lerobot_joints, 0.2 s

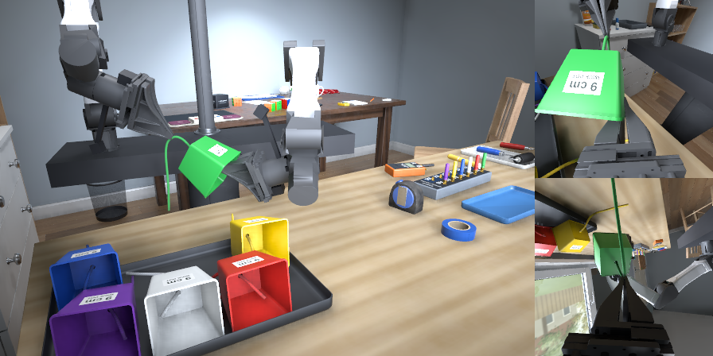R joints 6 3 124 17 31 -35, 391 -135 204, 22 88 -42, -91 34 22, 2. L joints 22 66 64 71 19 77, 406 -30 127, -47 -83 -31, -88 44 15, 1. Camera 1145 -143 364, -90 26 -34, 29 96 -3
{"right_j1.pos": 5.5, "right_j2.pos": 3.0, "right_j3.pos": 123.8, "right_j4.pos": 17.1, "right_j5.pos": 31.3, "right_j6.pos": -35.3, "right_grip.pos": 2, "left_j1.pos": 22.2, "left_j2.pos": 65.7, "left_j3.pos": 64.3, "left_j4.pos": 71.0, "left_j5.pos": 19.1, "left_j6.pos": 76.7, "left_grip.pos": 1}

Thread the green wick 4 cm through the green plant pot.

{"right_j1.pos": 5.5, "right_j2.pos": 3.0, "right_j3.pos": 124.0, "right_j4.pos": 16.6, "right_j5.pos": 31.3, "right_j6.pos": -35.2, "right_grip.pos": 0, "left_j1.pos": 22.2, "left_j2.pos": 65.7, "left_j3.pos": 64.3, "left_j4.pos": 71.0, "left_j5.pos": 19.1, "left_j6.pos": 76.7, "left_grip.pos": 0}
